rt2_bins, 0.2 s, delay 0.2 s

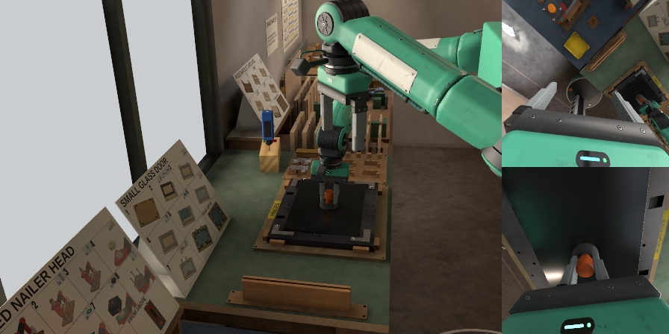R 546 -91 54, 4 -4 -100, 100 1 4, 28. L 463 421 466, -1 0 -100, 56 -83 0, 110. Base. Camera 379 1363 821, 25 -88 -41, -97 -25 -6

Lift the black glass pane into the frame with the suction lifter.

0 129 128 125 129 131 128 254 128 128 128 128 128 128 0 128 128 128
